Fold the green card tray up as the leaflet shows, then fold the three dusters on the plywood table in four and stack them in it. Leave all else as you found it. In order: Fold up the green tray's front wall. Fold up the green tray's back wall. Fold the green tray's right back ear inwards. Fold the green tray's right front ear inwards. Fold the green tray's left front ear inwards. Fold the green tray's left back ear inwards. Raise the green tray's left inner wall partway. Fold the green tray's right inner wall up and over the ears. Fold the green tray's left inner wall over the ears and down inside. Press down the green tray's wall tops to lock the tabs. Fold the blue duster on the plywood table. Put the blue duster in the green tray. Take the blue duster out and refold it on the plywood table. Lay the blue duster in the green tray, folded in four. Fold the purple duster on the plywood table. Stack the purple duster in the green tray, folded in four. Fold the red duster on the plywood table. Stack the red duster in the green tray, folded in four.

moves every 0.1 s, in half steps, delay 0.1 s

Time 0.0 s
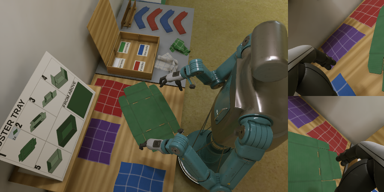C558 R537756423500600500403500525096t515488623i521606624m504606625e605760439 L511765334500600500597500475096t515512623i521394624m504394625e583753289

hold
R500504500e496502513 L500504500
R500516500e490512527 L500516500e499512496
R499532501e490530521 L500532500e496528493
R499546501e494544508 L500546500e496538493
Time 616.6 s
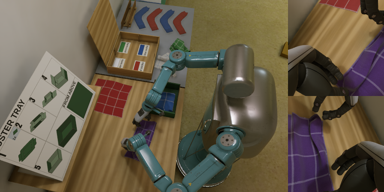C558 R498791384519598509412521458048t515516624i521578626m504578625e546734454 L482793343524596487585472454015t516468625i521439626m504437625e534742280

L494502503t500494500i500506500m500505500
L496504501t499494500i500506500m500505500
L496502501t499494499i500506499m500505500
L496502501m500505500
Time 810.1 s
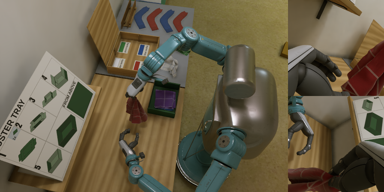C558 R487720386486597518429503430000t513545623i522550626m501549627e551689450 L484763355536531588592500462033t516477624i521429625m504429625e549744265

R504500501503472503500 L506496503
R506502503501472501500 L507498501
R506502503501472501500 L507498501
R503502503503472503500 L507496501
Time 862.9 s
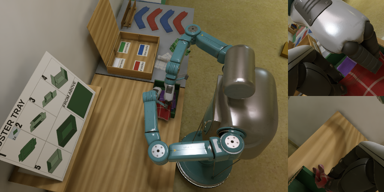C558 R535778410500600499474499403000t515536625i521549625m508550626e571726498 L518778415501600502474502403000t515464624i522450626m504449625e516733320

R507506521 L506506520
R507506521500498500500 L506508520
R509506520 L507508521501498501500
R509510520501498499500 L507510521
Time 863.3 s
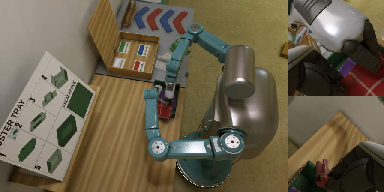C558 R536779414500600499475499403000t515536625i521549625m508550626e575726501 L519780419501600502475502403000t515464624i522450626m504449625e516734324

R507512521 L506510520
R507512521 L504512518
R509510520 L506512517
R507512518 L506512517500498500500
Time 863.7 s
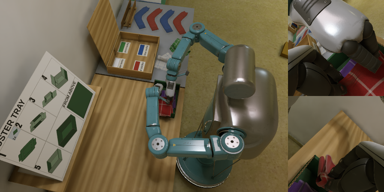C558 R538781419500600500476500403000t515536625i521549625m508550626e578727503 L520782424501600503476503403000t515464624i522450626m504449625e517735328

R506514517 L506512517
R506514517 L506514517
R506514517500498500500 L504516516
R506516517 L503516517
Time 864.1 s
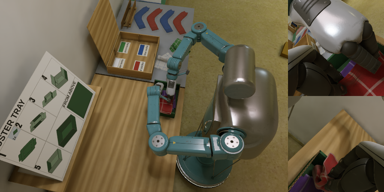C558 R539784422500600500476500403000t515536625i521549625m508550626e582728505 L522784427501600502477503403000t515464624i522450626m504449625e517736331

R504518516 L503516517
R504518516 L504516516
R504516516 L503518514
R504516516 L503518514
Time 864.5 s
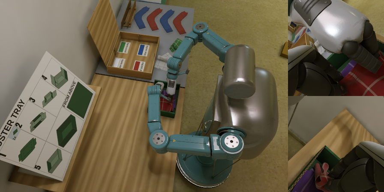C558 R540788426500600500477500403000t515536625i521549625m508550626e585730507 L523788431501600503477503403000t515464624i522450626m504449625e518738335

R506516517 L504516516
R506518517 L504516516
R504518516 L503516517
R504516516 L501516516
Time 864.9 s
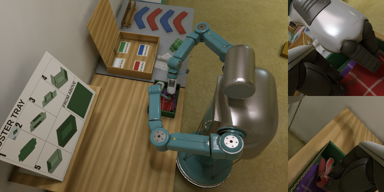C558 R541791429500600500477500403000t515536625i521549625m508550626e588731508 L524792434501600502477503403000t515464624i522450626m504449625e519740338

R504516516 L503516514
R504516516 L504516516
R506516517 L503514517
R506514517 L503514517
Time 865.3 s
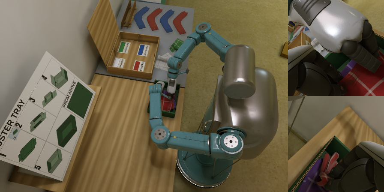C558 R542795432500600500477500403000t515536625i521549625m508550626e591732509 L524795437501600502477503403000t515464624i522450626m504449625e521742342

R504514518 L503514517
R504514518 L503514517
R504512518 L501512518
R506512520e513494507 L503510520
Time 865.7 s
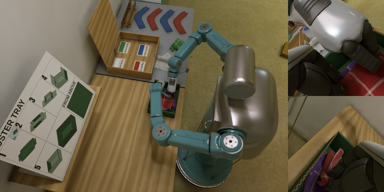C558 R543798437500600500477500403000t515536625i521549625m508550626e594733510 L525798441501600503477503403000t515464624i522450626m504449625e522744345

R506510520 L504510521
R504506516 L503508514e504496516
R503502508 L501502507
hold
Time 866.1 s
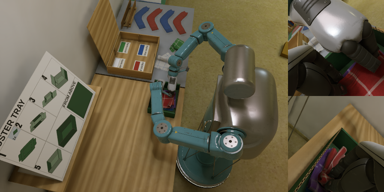C558 R544800440500600500477500403000t515536625i521549625m508550626e596732511 L526800444501600502477502403000t515464624i522450626m504449625e524744349

hold
hold
R501504501 L499504501
R501506501 L500506503
R501506501 L500506503
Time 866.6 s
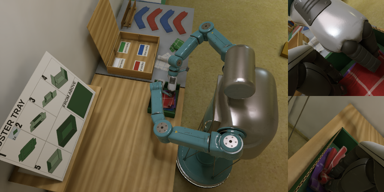C558 R544800440500600500477500403000t515536625i521549625m508550626e596732511 L526800445501600503477503403000t515464624i522450626m504449625e524744350

R501502501
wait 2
R501500501t503531486i498484492m497489494 L499498501
R501498501t502522491i499491495m496495497 Lt502479492i498512495m501503498
R501498501t500505497i500507500m497506499 L500496503t501496498i499497499m500493500
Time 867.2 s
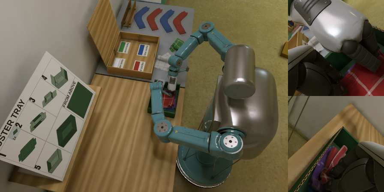C558 R544801441500600500477500403000t516536625i522549625m509550626e597732511 L526801445501600503477503403000t515464624i522449626m504449625e524744350

R501496501t500492499i500516500m497514499 Lt500508500i499486500m500488500
R500496503t500488500i500516500m499512499 L500496503t500511500i500484499m500487500
R500496503t500487501i500513500m498513500 L501496501t500512501i500485499m500489500
R500498503t500494500i499505500m499506500 L503496503t500505501i500494500m500495501
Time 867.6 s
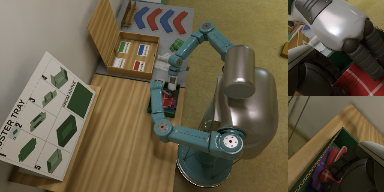C558 R544800441500600500477500403019t515530624i522565625m505563625e597732512 L526800446501600503477503403020t515471624i521436625m504436625e524744351

R500496503t500499500 Lt500501500
Ri500499500 L500498503
R500496503 L500496503i500501500m500501500
R500488503 L501486501
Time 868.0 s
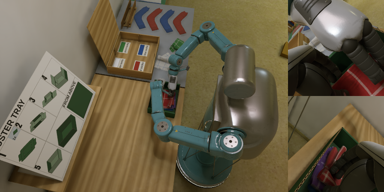C558 R544799442500600500477500403026t515527624i521567625m504567625e598732512 L526799446501600503477503403026t515473624i521433625m504433626e524744351

R500478500 L500476500
R501472499 L500472500
R500472500 L500474500
R500472500 L500474500
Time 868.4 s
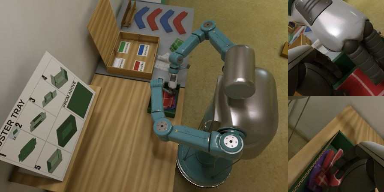C558 R544795442500600500477500403025t515527624i521567625m504567625e598730512 L526795446501600503477503403025t515473624i521433625m504433626e524742351

R500472500 L500472500
R500472500 L500472500
R500474500 L500472500
R499474499 L500472500
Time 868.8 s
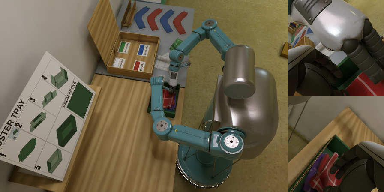C558 R544789442500600500477500403025t515527624i521567625m504567625e599728513 L526789446501600503477503403025t515473624i521433625m504433626e523739351

R499472499 L500474500
R500472500 L500474500
R500474500 L500474500
R500484500 L500482500
